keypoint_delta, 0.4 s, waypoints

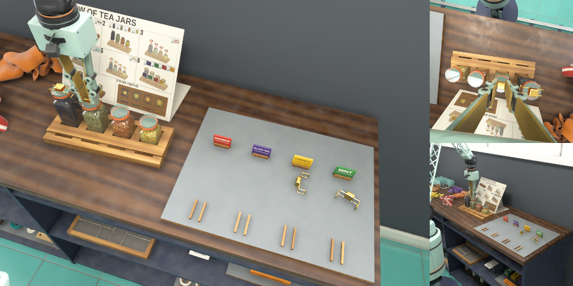R -338 667 694, 0 100 0, -97 0 24, 22. Base. Camera 1656, 3 78 62, 100 -4 0

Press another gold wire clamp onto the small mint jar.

R501499500510501497486500503 B500500500
